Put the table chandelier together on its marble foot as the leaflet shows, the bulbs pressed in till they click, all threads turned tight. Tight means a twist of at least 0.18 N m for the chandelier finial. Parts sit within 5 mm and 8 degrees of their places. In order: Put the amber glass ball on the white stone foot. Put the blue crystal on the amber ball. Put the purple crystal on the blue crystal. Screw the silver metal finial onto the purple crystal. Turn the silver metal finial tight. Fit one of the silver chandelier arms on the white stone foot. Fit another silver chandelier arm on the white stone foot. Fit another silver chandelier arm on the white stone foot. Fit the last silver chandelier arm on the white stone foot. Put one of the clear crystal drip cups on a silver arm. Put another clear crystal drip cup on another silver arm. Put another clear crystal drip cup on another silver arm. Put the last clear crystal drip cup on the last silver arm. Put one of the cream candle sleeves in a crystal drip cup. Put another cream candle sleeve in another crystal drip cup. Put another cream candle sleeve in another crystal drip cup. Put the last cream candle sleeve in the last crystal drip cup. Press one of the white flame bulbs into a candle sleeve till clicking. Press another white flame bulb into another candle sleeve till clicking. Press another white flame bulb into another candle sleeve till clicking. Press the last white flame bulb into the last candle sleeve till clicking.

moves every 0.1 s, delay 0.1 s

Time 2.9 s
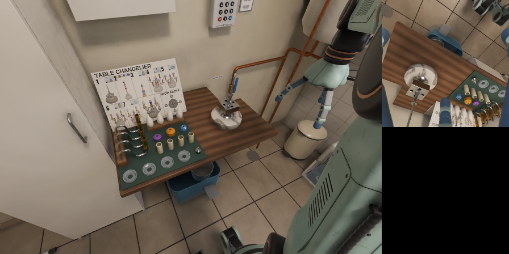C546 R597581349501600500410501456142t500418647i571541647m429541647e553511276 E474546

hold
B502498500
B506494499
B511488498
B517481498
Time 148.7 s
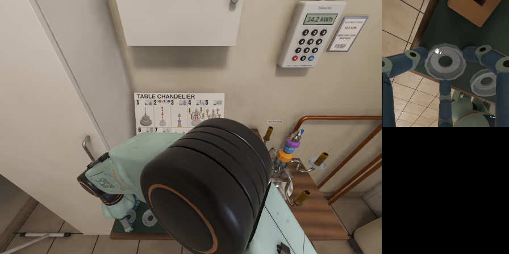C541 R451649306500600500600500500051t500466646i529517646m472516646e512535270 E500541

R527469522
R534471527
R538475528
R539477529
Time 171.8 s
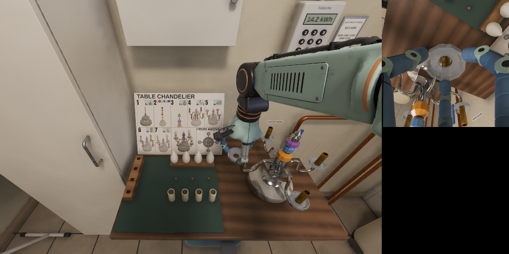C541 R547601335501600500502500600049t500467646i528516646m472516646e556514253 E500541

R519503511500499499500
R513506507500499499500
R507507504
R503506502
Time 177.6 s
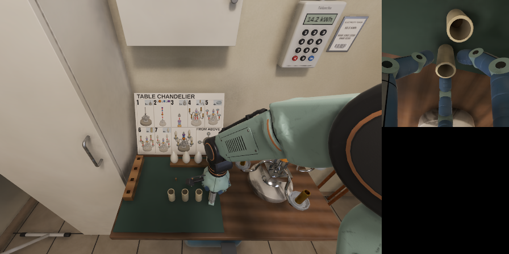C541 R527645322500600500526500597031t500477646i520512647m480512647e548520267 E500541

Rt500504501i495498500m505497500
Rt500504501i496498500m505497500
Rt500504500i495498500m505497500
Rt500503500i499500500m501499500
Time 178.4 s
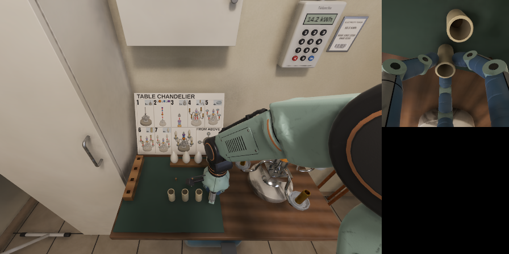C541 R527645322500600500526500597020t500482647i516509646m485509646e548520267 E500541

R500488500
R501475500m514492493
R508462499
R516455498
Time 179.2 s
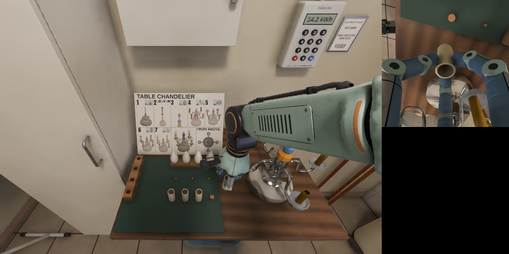C541 R541616320500600501526499597020t500482646i516509646m485509647e557512246 E500541

R540463498
R542466498
R545468499
R546470500
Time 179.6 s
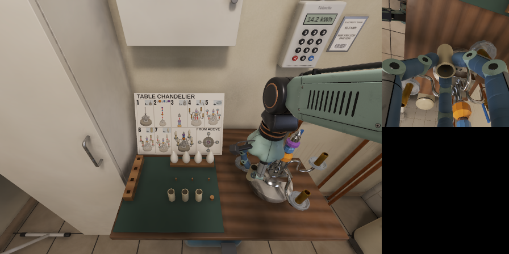C541 R559600319499600501526500597020t500482646i516509646m485509647e557510237 E500541

R547474501500500500500
R549476502
R551479503
R552483504
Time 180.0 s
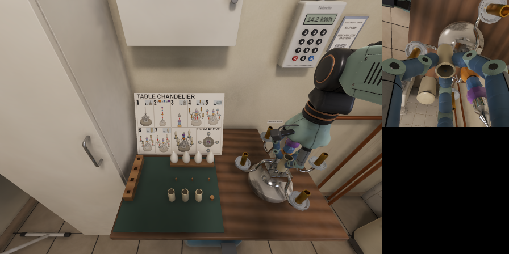C541 R579589319498600501526500597020t500482646i516509646m485509647e556510238 E500541

R553488506
R554491508
R554496510
R554502513
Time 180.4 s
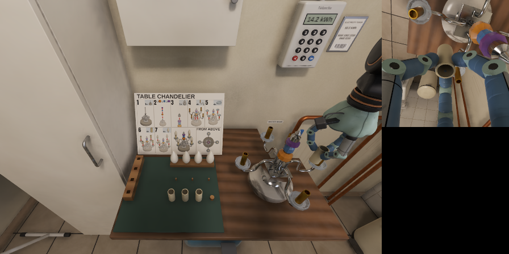C541 R602585322499600500526500597020t500482646i516509646m485509647e561512247 E500541

R551509519
R546515523
R533518523
R520517521500500500500
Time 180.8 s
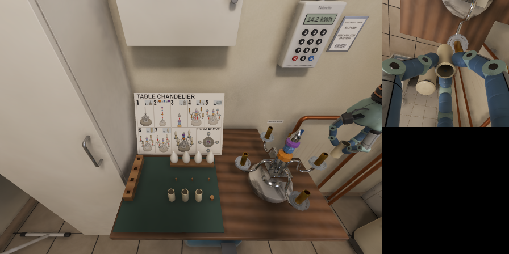C541 R621589330499600500526501597020t500482646i516509646m485509647e572518261 E500541

R509514517
R503511514
R500507510
R499504506
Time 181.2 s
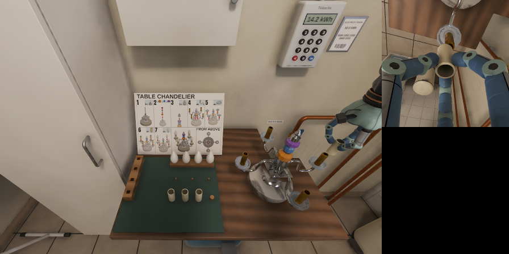C541 R624594337498600500526501597020t500482646i516509646m485509647e576521267 E500541

R499502503
hold
R500501501
hold
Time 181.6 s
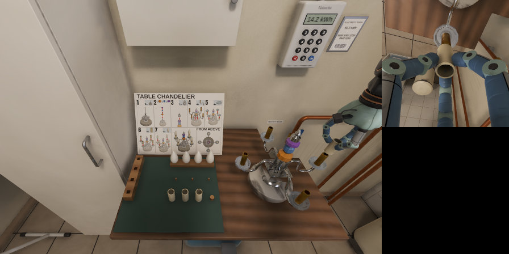C541 R623595338499600500526500597020t500482646i516509646m485509647e576521267 E500541

R500500500
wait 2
R500502500
R500505501501500499500
R500507501
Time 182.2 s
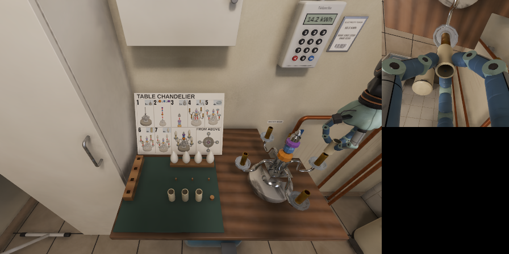C541 R623596338499600500526500597020t500482646i516509646m485509647e575521267 E500541

R500507500
R500508500t500509496i485493492
R500509500
R500506500
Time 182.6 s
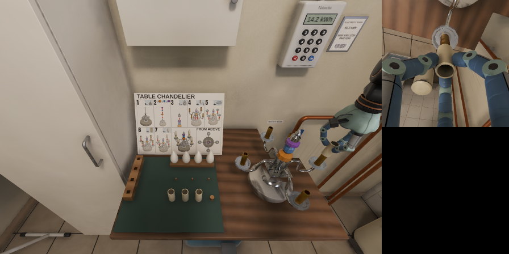C541 R623599338500600501526499597020t500482646i515509646m485509647e576521268 E500541

hold
hold
R500512500
R500524500
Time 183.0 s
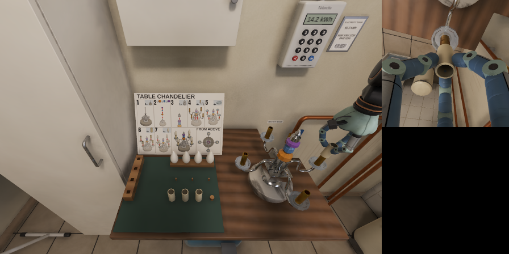C541 R623602338499600501526499597020t500482646i515509646m485508647e576522268 E500541

R499529501
R499527500t500507497i490494494m511494494
R499516500500500499500t500502499i496498498m504498498
Rt500499500i501501500m499501500
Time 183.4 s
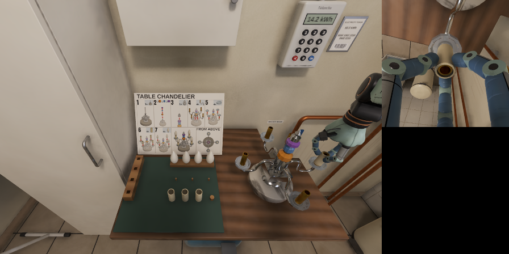C541 R623612338500600501526499597020t500481646i515509646m485509647e577523270 E500541

Rt500497500i503502500m497502500
Rt500495500i504503500m496502500
Rt500493500i506503500m494504500
Rt500496500i504502500m495503500
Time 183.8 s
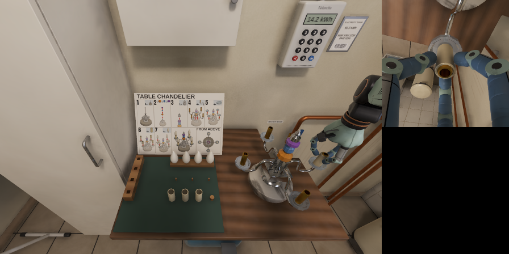C541 R623612338500600501526499597030t500476646i519512646m481511647e577523270 E500541

Rm497502500
R500498500
R501488500
R500476499t500499501i501500501m499501500
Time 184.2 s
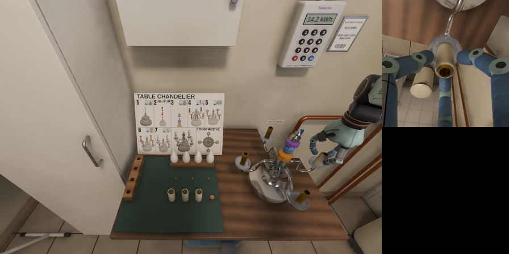C541 R623610338500600501526499597035t500474646i522513646m478513647e576523269 E500541

R495464494
R489457489t500499500
R480460482
R472469475
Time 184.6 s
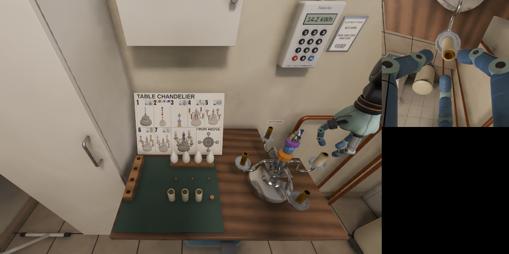C541 R618593333501600501526499597037t500473647i523513647m477514647e571518262 E500541

R464479471
R459488471
R455496473
R454502476
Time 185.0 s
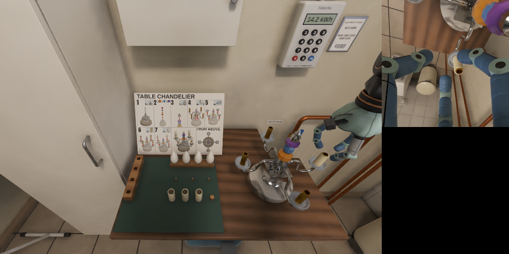C541 R601587321501600501526499597037t500473646i523513647m477514647e560512246 E500541

R453507479
R452511482
R451515485499500501500
R451517488
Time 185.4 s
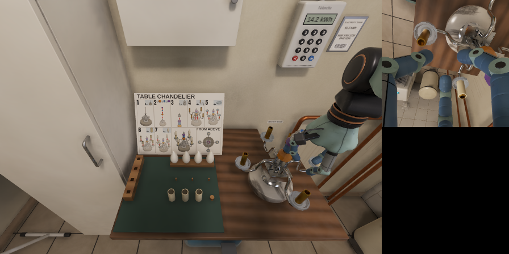C541 R580592313501600501526499597037t500473646i523513647m477514647e555510233 E500541

R451520491
R452522494
R452523497
R452525499
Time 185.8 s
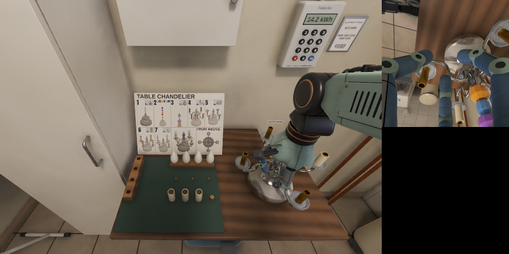C541 R559601310501600501526499597037t500473646i523513647m477514647e557510229 E500541

R452527502
R453528505
R455529507
R456530509
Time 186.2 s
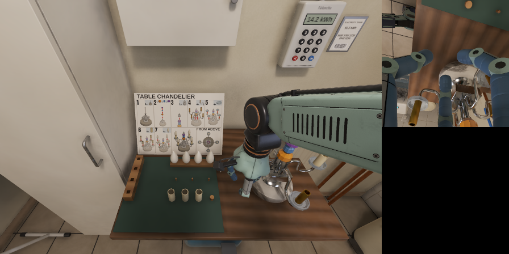C541 R540613312501600501526499597037t500473646i523513647m477514647e558510238 E500541

R457531511500501501500
R458532513
R461534515500500501500
R464534516
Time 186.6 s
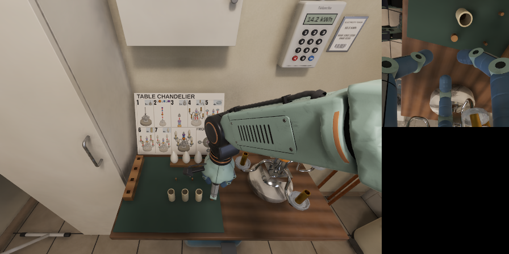C541 R524624317501600500526499596037t500473646i523513647m477514647e554513250 E500541

R474529512
R484522508
R493513504
R497507502
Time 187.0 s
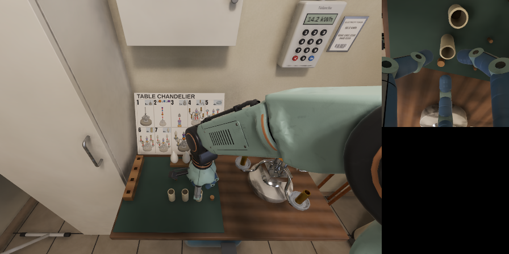C541 R514635322501600500526500596037t500473646i523513647m477514647e546518263 E500541

hold
hold
hold
R500509500
R500518500
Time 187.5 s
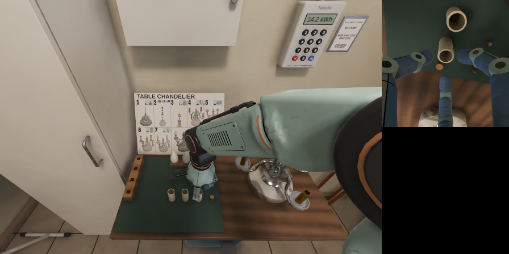C541 R514636322500600500526499596037t500473646i523513647m477514647e546518264 E500541

R500521501
R500519500
R500511500
R500504500
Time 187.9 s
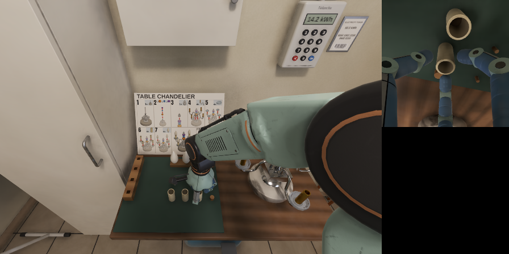C541 R514645322500600500526500597037t500473646i523513647m477514647e544521269 E500541

hold
Rt500505500i495497500m505497500
hold
Ri495497499
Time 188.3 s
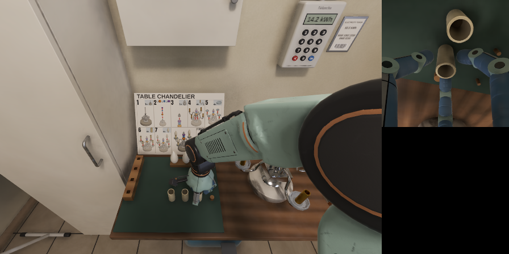C541 R514645322500600500526500597030t500477646i520511647m480512647e544521269 E500541

Rt500505500i494497499m505497499
Rt500505500i495497500m505497500
hold
Rt500501499i498499499m502499499
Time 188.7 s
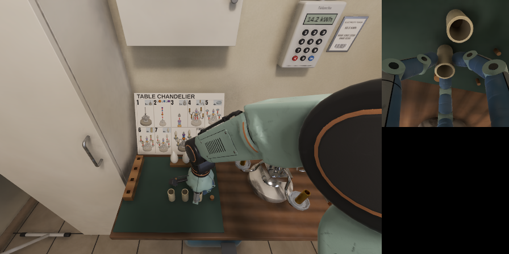C541 R514645322500600500526500597022t500481647i516509647m483510647e544521269 E500541

Rt500505497i493496495m507496495
Rt500509495i488493492m512493492
Rt500511495i486492492m513492492
R500498500t500510496m513493494
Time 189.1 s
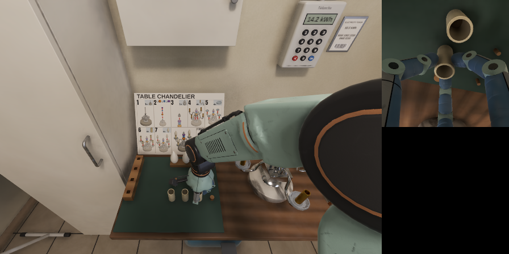C541 R514645322500600500526500597020t500481646i515508646m484509645e544521269 E500541

R500487500i487493494m512493494
R501474502
R507464509
R513459519
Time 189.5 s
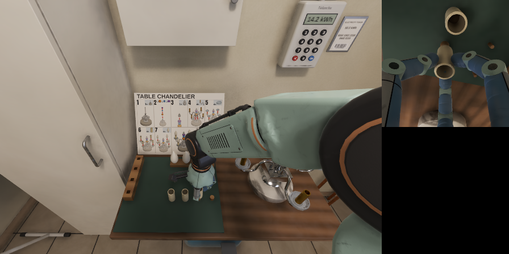C541 R515635324500600501526499597020t500482646i514508646m484509646e547518264 E500541

R520460527
R526465532
R530468535
R533471535499500499500
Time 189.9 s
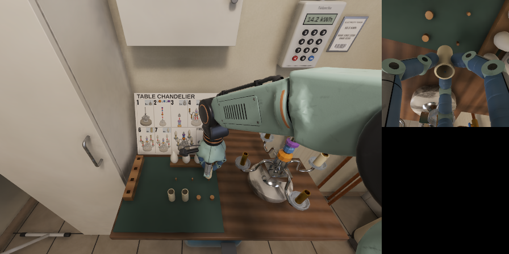C541 R526619337500600500526500596020t500482646i514508646m484509646e550518263 E500541

R535474534
R537475533
R539476531
R540477530
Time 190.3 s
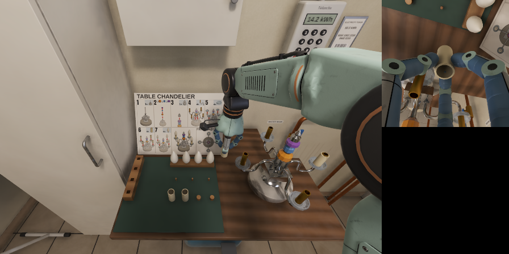C541 R542607351500600499526501596020t500482646i514508646m484509646e553521269 E500541

R542479529
R544480528
R545481526500500500500
R546482524
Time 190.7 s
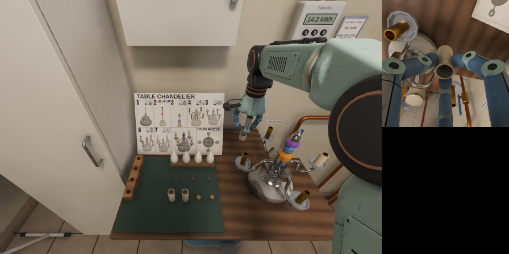C541 R561598363500600499526501596020t500482646i514509646m484509646e558526278 E500541

R548485522500500499500
R549487520
R542492515
R532497511
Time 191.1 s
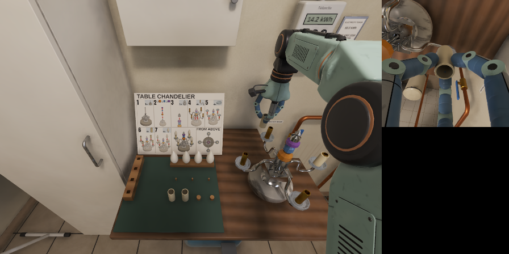C541 R581592371500600498527501596020t500482646i514508646m484509646e566533287 E500541

R522501507
R515504504
R508506502
R504505501
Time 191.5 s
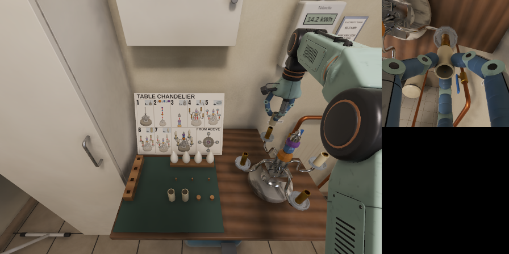C541 R589594373501600499527501596020t500482646i514509646m484509646e569536290 E500541

R501503500
R500502500
hold
hold
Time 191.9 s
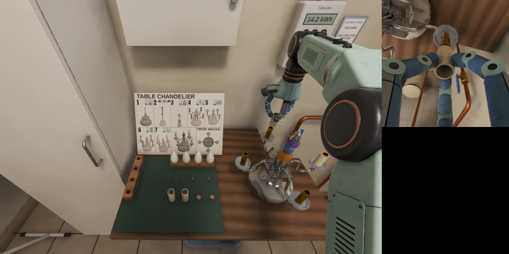C541 R589595373501600499527501596020t500482646i514508646m484509646e569536290 E500541

hold
R500502500499500501500
R500505501498500502500
R500507501
R500508501i488492493
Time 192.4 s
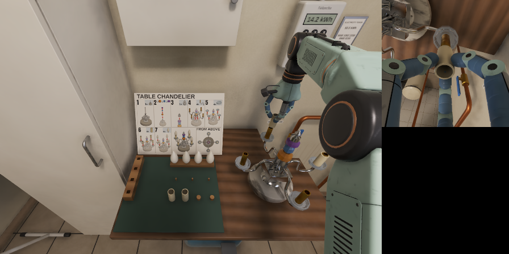C541 R589596374499600497527503596020t500482646i514508646m484509646e570538291 E500541

R499509500
R500509499
R500505500
hold
